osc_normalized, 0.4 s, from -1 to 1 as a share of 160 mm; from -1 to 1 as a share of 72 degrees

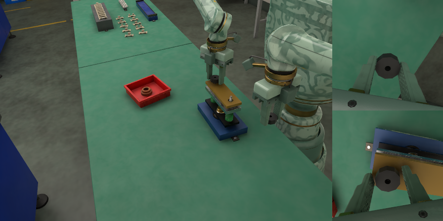R 369 -75 157, 1 1 -100, -39 92 0, 45. L 370 237 209, 0 0 -100, -98 -17 0, 35. Base. Camera 774 669 687, -21 -75 -62, -94 33 -8

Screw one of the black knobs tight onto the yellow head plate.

[0.002, 0.000, 0.004, 0.003, 0.001, 0.252, 0.19, 0.000, 0.000, 0.000, 0.000, 0.000, 0.000, 1.00, 0.000, 0.000, 0.000]
